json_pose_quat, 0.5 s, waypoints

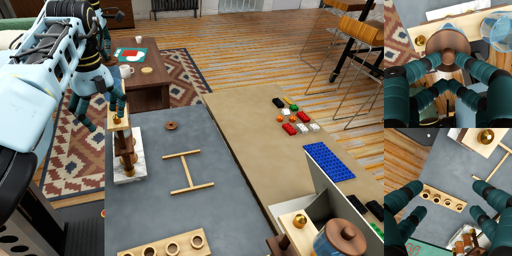R 312 -120 370, 0 0 -100, 86 50 0, 58, tips 19 -37 131, 19 37 131, -19 37 131, -19 -37 131. L 311 138 413, 0 1 -100, -20 -98 -1, 11, tips 19 13 130, 19 -14 130, -19 -6 128, -19 5 128. Base. Camera 405 -601 731, 20 72 -67, 97 -25 2
{"right": {"position": [0.312, -0.120, 0.370], "rotation": [0.002, 0.498, 0.867, 0.001], "gripper": 0.058, "thumb": [0.019, -0.037, 0.131], "index": [0.019, 0.037, 0.131], "middle": [-0.019, 0.037, 0.131], "ring": [-0.019, -0.037, 0.131]}, "left": {"position": [0.311, 0.138, 0.413], "rotation": [0.005, -0.995, 0.102, 0.002], "gripper": 0.011, "thumb": [0.019, 0.013, 0.130], "index": [0.019, -0.014, 0.130], "middle": [-0.019, -0.006, 0.128], "ring": [-0.019, 0.005, 0.128]}, "base": [0.000, 0.000, 0.000]}

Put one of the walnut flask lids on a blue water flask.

{"right": {"position": [0.312, -0.118, 0.371], "rotation": [0.003, 0.498, 0.867, 0.000], "thumb": [0.019, -0.038, 0.131], "index": [0.019, 0.036, 0.131]}, "left": {"position": [0.310, 0.136, 0.406], "rotation": [0.001, -0.995, 0.103, 0.003], "gripper": 0.000, "thumb": [0.019, 0.001, 0.125], "index": [0.020, 0.006, 0.121], "middle": [-0.019, 0.006, 0.122], "ring": [-0.019, -0.007, 0.122]}}
